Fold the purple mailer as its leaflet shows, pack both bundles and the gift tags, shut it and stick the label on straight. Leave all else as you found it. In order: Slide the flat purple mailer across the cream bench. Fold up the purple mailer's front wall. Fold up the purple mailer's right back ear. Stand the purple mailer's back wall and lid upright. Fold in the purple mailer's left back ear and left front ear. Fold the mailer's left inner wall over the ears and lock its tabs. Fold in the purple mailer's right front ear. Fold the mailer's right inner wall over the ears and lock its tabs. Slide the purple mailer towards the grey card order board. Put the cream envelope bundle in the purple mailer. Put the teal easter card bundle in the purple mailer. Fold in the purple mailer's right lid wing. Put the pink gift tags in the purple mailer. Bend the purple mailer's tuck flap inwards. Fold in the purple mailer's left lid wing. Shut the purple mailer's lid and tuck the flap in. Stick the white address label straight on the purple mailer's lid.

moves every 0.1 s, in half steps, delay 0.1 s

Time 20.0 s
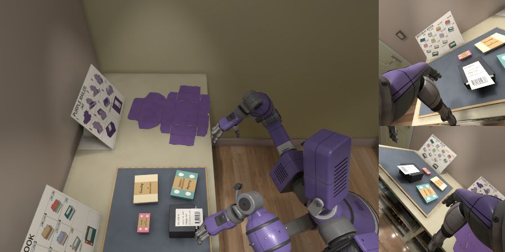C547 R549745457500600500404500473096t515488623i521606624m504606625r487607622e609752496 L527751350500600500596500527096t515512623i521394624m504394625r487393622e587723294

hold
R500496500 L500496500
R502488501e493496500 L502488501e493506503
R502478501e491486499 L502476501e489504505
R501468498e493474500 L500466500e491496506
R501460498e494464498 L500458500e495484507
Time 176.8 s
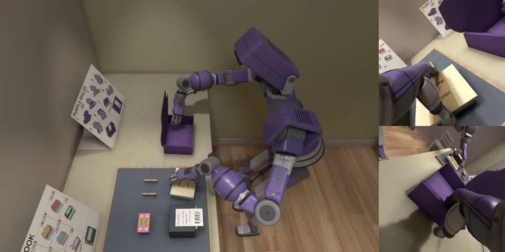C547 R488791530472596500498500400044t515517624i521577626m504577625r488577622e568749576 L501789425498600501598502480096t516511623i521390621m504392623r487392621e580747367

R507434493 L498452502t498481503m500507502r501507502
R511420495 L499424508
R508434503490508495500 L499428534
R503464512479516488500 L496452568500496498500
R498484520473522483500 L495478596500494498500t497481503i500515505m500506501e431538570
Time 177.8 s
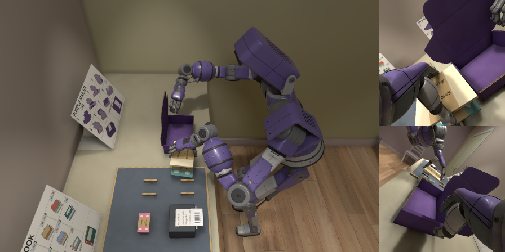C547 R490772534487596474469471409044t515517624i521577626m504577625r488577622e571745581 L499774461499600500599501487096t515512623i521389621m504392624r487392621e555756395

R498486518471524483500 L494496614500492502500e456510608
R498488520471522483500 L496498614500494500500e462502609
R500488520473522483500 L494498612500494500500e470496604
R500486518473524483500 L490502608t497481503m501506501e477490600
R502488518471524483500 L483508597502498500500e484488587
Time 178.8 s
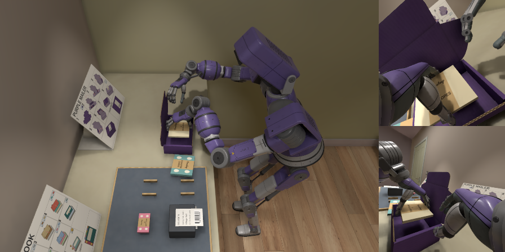C547 R490765542494574433426451454044t515517624i521576626m504577625r488577622e582749583 L493781504499600500600501494096t515512623i521390621m505392624r488392621e545755435

R499490516473522485500 L502568498t498482503r500508502
R497490516473522485500 L500556500
R497494514471522483500 L500540500
R495494512473522483500 L500528498
R493496511473522485500 L500516498
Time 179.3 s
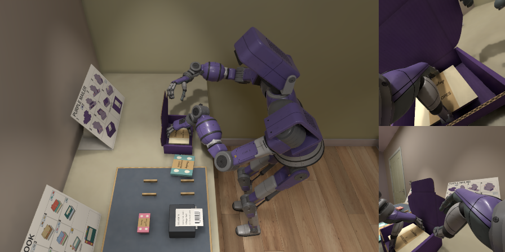C547 R489761546487555417411456485044t515517624i521576626m504577625r488577622e588752582 L494795503499600500600502494096t515512623i521390622m505393624r487392621e550760433

R491496511475522486500
R489498509475520486500 Lt499482503i499516504m500506501
R487498509475520486500e514504499
R485500507475520486500
R485500507475520486500
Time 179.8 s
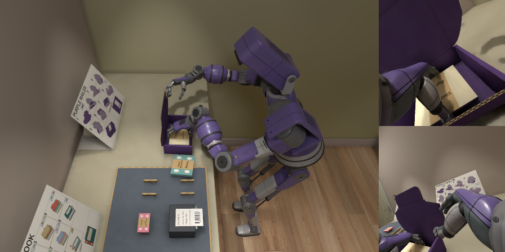C547 R485760548477537410406468511044t515517624i521576626m504577625r488577622e592754581 L494795503498600500600502494096t515512623i521390621m504393624r487392621e550760433

R484502505475520486500
R484502505475522486500
R484502505475522486500
R484500505475520486500
R484502505475520486500
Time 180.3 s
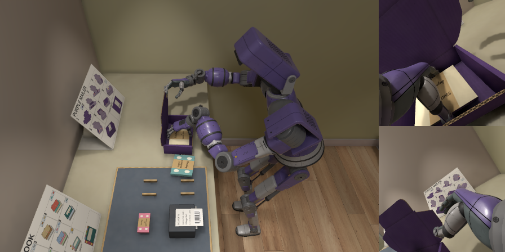C547 R481760549464521409407484533044t515517624i521576626m504577625r488577622e594755580 L494795503498600500600502494096t515512622i521390622m504393624r487392621e550760433

R486502505477520486500
R490500503485514491500
hold
hold
Lt499483503r501507502
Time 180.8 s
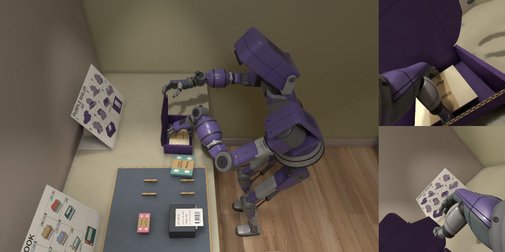C547 R478760550457514411410495543044t515517624i521576626m504577625r488577622e595755581 L494795503498600500600502494096t516513622i521390622m504393624r487392621e550760433

Lt499486503i499512504m500505501r501506502
L500502498t499494501i500505502m500502500r500503501
L500506496t499500500i500499500m500499500r500499500
L500508496t500501500i500500499m500499499r500499499
L500508496t499502500i500500499m500499499r500499499
L500506496t500501500i500499499m500498498r500498498e497498494
Lt499503499i500496498m500495497r500496497
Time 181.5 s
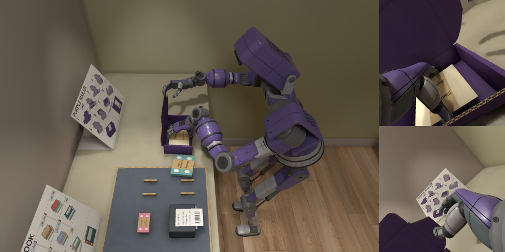C547 R478760550457514411410494543044t515517624i521576626m504577625r488577622e595755581 L494796503498600500600502494096t516514622i521387619m504391623r487389620e550760432

Lt499512493i500492494m500491494r500493495
Li500491493m499489493
Lt498513491i500495496m499487493r500498499
Lt499514492i500496498m499489496
Lt499513494i500500501m499492498r500502502
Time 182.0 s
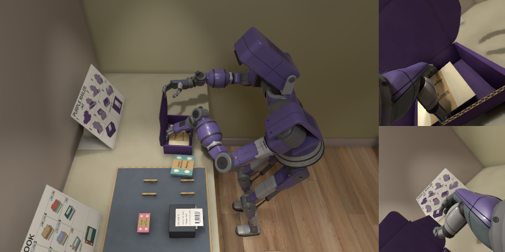C547 R478760550457514411410494543044t515517624i521576626m504577625r488577622e595755581 L494797502499600500600501494096t514513620i521381615m505388620r487384616e550760432

Lt500512495i500501502m499494499
Li500502502
Lt490503499i500498498m500492498r499500501
Lt491498501i500496497m501490497
Li501498500m501490497r499499501
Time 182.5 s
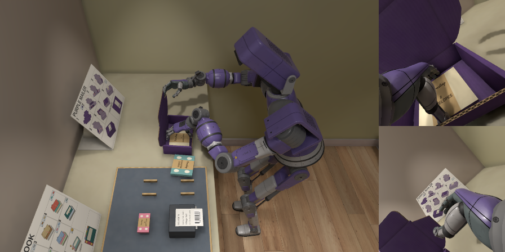C547 R478760550457514411410494543044t515517624i521576626m504577625r488577622e595755581 L494797502498600500600502494096t508512621i521381615m504387620r486384618e550760432

Lt495500500i501504503m501490497r500498500
Lt494501499i501504503
Lt491501498i500502501m499495499
Lt490500498i500499500m499497500
hold
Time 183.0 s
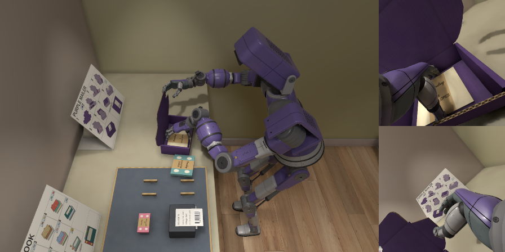C547 R478760550457514411410494543044t515517624i521576626m504577625r488577622e595755581 L494797502499600500600501494096t498508621i522383618m504381620r486383618e550760432

L500500500
Lt497501499i500499500m500499501
Lt496500499
Lt495500499m501500502
Lt495500498
L500498500m501500500
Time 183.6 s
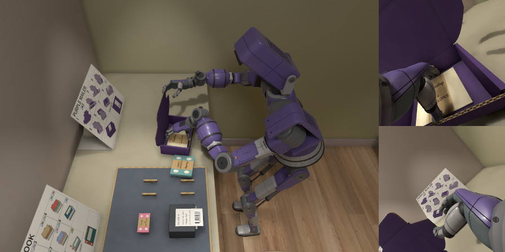C547 R478760550457514411410494543044t515517624i521576626m504577625r488577622e595755581 L494797502498600500600502494096t491507620i522382617m504380622r486383618e550760432

L500488500t498500499
L502478500i500501501m499499500
L502482500
L500492500t499500500i500500501
Lt498500499
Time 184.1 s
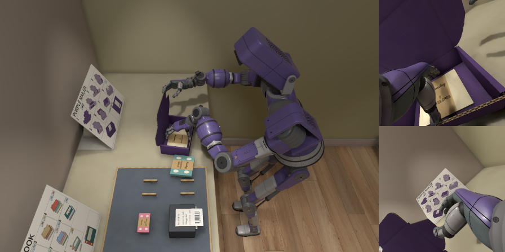C547 R478760550457514411410494543044t515517624i521576626m504577625r488577622e595755581 L494793502498600500600502494096t488506619i522382618m504380622r486382618e549759432

hold
L500498500i501499499
L500476500i501500500
L502446500m500500501
L504428500
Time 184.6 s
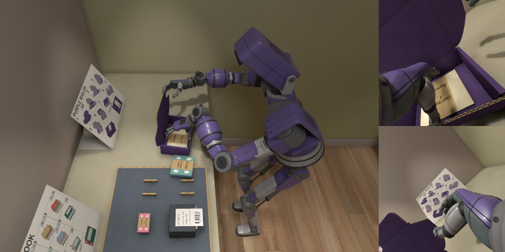C547 R478760550457514411410494543044t515517624i521576626m504577625r488577622e595755581 L494788502498600500600502494096t487506618i522383619m504379622r486382618e548758432

L504424496i500499499
L505436464500502500500
L509456423500504500500e494496431
L512478393498506500500e507504402
L510490386498506500500e517506397
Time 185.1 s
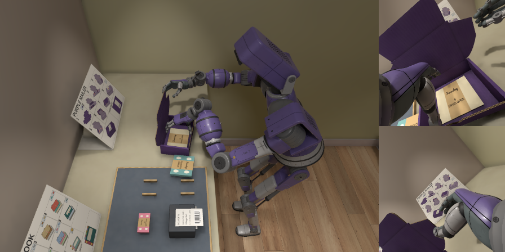C547 R478760550457514411410494543044t515517624i521576626m504577625r488577622e595755581 L496774489498600500600502491096t487506618i522386621m504380623r486382618e546756421

L508500390500506498500e527504398
L506502392500506498500e533498399
L506502390500506500500e540494397
L506504392500506500500e543488402
L505502426
